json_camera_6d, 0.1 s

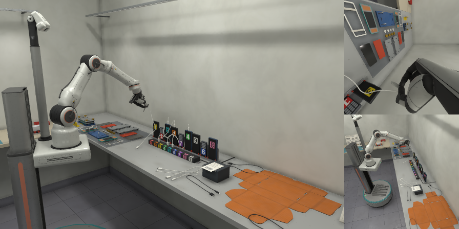R -214 -60 2259, 62 55 56, -66 -4 75, 0, tips 24 57 155, 27 74 157, 9 64 89, -15 61 79, -32 59 72. Base. Camera 1538, -1 -97 -24
{"arm": {"position": [-0.214, -0.060, 2.259], "rotation": [-0.435, 0.835, -0.337, -0.655, -0.037, 0.754], "gripper": 0.000, "thumb": [0.024, 0.057, 0.155], "index": [0.027, 0.074, 0.157], "middle": [0.009, 0.064, 0.089], "ring": [-0.015, 0.061, 0.079], "little": [-0.032, 0.059, 0.072]}, "base": [0.000, 0.000, 0.000]}

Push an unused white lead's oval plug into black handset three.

{"arm": {"position": [-0.188, -0.033, 2.307], "rotation": [-0.352, 0.883, -0.312, -0.645, 0.013, 0.764], "gripper": 0.000, "thumb": [0.026, 0.066, 0.150], "index": [0.028, 0.066, 0.152], "middle": [0.009, 0.063, 0.089], "ring": [-0.014, 0.061, 0.079], "little": [-0.031, 0.059, 0.072]}, "base": [0.000, 0.000, 0.000]}
